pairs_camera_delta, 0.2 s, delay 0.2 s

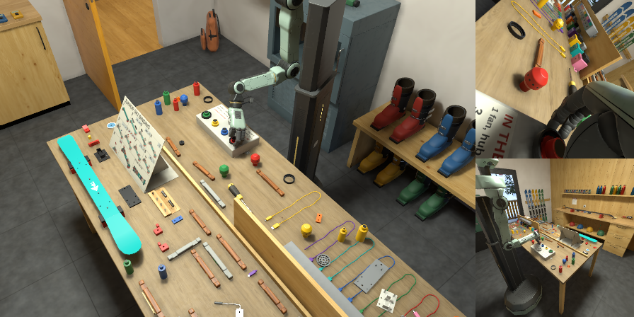R -14 -100 2072, -24 77 60, 25 64 -72, 54, tips 18 19 148, 31 92 150, 8 92 150, -13 52 67. Base. Camera 2298, 0 -71 -71

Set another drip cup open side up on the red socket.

position x=-1 y=+2 z=+2 rotation rx=-0.3 ry=+0.1 rz=-0.1 grip=+17 thumb thumb_x=+1 thumb_y=-9 thumb_z=+1 index index_x=+0 index_y=+10 index_z=+0 middle middle_x=+0 middle_y=+7 middle_z=+0 ring ring_x=+0 ring_y=-3 ring_z=+7
